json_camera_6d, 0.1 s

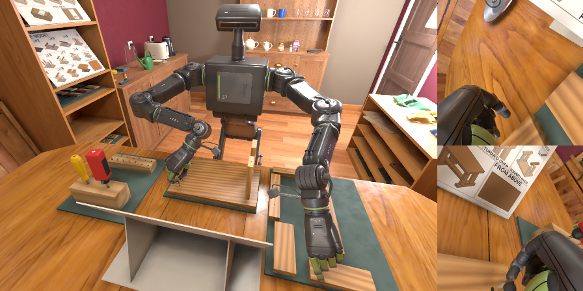R -160 138 818, -19 80 57, -67 32 -67, 0, tips 17 37 106, 19 53 108, 6 43 67, -10 41 59, -21 40 54. L 262 302 550, 33 83 45, 25 -54 80, 46, tips 15 -5 124, 15 -88 126, 6 -43 74, -10 -40 66, -21 -39 59. Base. Camera 1397, 0 -83 -56
{"right": {"position": [-0.160, 0.138, 0.818], "rotation": [0.720, 0.511, -0.469, -0.666, 0.322, -0.673], "gripper": 0.000, "thumb": [0.017, 0.037, 0.106], "index": [0.019, 0.053, 0.108], "middle": [0.006, 0.043, 0.067], "ring": [-0.010, 0.041, 0.059], "little": [-0.021, 0.040, 0.054]}, "left": {"position": [0.262, 0.302, 0.550], "rotation": [-0.908, 0.154, 0.390, 0.251, -0.543, 0.801], "gripper": 0.046, "thumb": [0.015, -0.005, 0.124], "index": [0.015, -0.088, 0.126], "middle": [0.006, -0.043, 0.074], "ring": [-0.010, -0.040, 0.066], "little": [-0.021, -0.039, 0.059]}, "base": [0.000, 0.000, 0.000]}

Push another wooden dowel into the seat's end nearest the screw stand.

{"right": {"position": [-0.160, 0.138, 0.818], "rotation": [0.721, 0.510, -0.469, -0.666, 0.321, -0.673], "gripper": 0.000, "thumb": [0.018, 0.040, 0.104], "index": [0.019, 0.051, 0.106], "middle": [0.006, 0.043, 0.067], "ring": [-0.010, 0.041, 0.059], "little": [-0.021, 0.040, 0.054]}, "left": {"position": [0.262, 0.302, 0.550], "rotation": [-0.908, 0.155, 0.390, 0.251, -0.544, 0.801], "gripper": 0.045, "thumb": [0.015, -0.005, 0.124], "index": [0.015, -0.087, 0.125], "middle": [0.006, -0.043, 0.074], "ring": [-0.010, -0.040, 0.066], "little": [-0.021, -0.039, 0.059]}, "base": [0.000, 0.000, 0.000]}
